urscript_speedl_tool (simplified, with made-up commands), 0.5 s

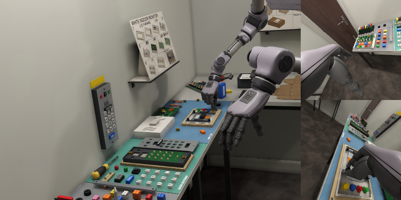R 261 654 1818, -1 100 -5, -61 -4 -79, 1, tips 16 35 125, 21 56 126, 5 45 66, -12 41 58, -28 40 53. L 204 423 908, 0 100 0, 93 0 36, 96, tips 15 12 123, 26 -105 124, 5 -106 125, -16 -106 122, -40 -102 103. Base. Camera 706, -3 30 95, 99 11 0

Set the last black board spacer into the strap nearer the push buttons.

right: speedl(in_tool([0.000, 0.000, 0.009, 0.00, 0.00, 0.00]), a=5)
right: rq_move(255)
right: set_thumb([0.000, 0.000, 0.000])
right: set_index([0.000, 0.000, 0.000])
right: set_middle([0.000, 0.000, 0.000])
right: set_ring([0.000, 0.000, 0.000])
right: set_little([0.000, 0.000, 0.000])
left: speedl(in_tool([0.000, 0.000, 0.000, 0.00, 0.00, 0.00]), a=5)
left: rq_move(0)
left: set_thumb([0.000, 0.000, 0.000])
left: set_index([0.000, 0.000, 0.000])
left: set_middle([0.000, 0.000, 0.000])
left: set_ring([0.000, 0.000, 0.000])
left: set_little([0.000, 0.000, 0.000])
set_base([0.000, 0.000, 0.000])
